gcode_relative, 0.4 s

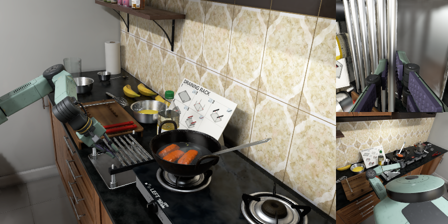R 675 -310 85, 62 3 -79, -79 -4 -62, 11. Base. Camera 364 -1334 699, 43 81 -39, 89 -46 4

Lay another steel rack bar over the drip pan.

G91 G1 X-0.3 Y0.0 Z-4.1 A0.0 B0.0 C0.0 S6.1
